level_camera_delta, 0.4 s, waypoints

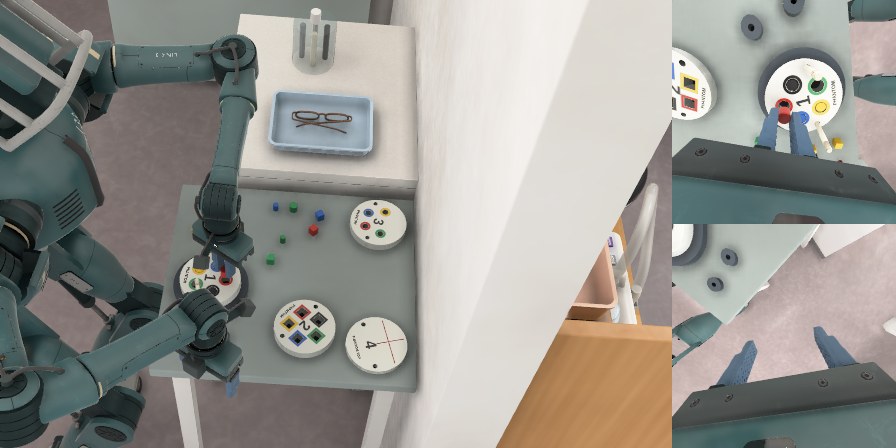R -122 1377 691, 1 100 1, 85 0 -53, 80. L -119 1448 961, 1 100 1, -82 0 57, 17. Base. Camera 2347, 5 80 60, 100 -7 0

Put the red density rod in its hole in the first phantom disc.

R500500500 L500514500500500500496 B499500500
